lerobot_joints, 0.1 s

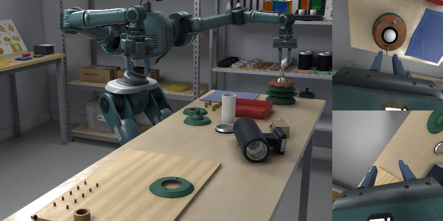R joints 134 67 -125 92 -74 95 -140, 443 -418 1005, 0 0 -100, 32 95 0, 60. L joints 113 60 -116 70 103 -89 120, 513 467 943, 1 -1 -100, -92 -38 0, 28. Torso joints 317. Base. Camera 1707 -1483 1311, -70 67 -27, 69 72 -1
{"right_j1.pos": 133.5, "right_j2.pos": 66.9, "right_j3.pos": -124.7, "right_j4.pos": 92.4, "right_j5.pos": -74.1, "right_j6.pos": 95.3, "right_j7.pos": -140.3, "right_grip.pos": 55, "left_j1.pos": 113.1, "left_j2.pos": 59.7, "left_j3.pos": -115.5, "left_j4.pos": 69.8, "left_j5.pos": 103.0, "left_j6.pos": -88.7, "left_j7.pos": 119.9, "left_grip.pos": 25, "t1.pos": 317.3, "forward.pos": 0.0, "left.pos": 0.0, "turn_left.pos": 0.0}

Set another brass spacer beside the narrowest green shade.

{"right_j1.pos": 133.5, "right_j2.pos": 66.9, "right_j3.pos": -124.7, "right_j4.pos": 92.4, "right_j5.pos": -74.1, "right_j6.pos": 95.3, "right_j7.pos": -140.3, "right_grip.pos": 55, "left_j1.pos": 113.0, "left_j2.pos": 59.6, "left_j3.pos": -115.5, "left_j4.pos": 69.6, "left_j5.pos": 102.7, "left_j6.pos": -88.4, "left_j7.pos": 120.1, "left_grip.pos": 25, "t1.pos": 317.4, "forward.pos": 0.1, "left.pos": 0.0, "turn_left.pos": 0.0}
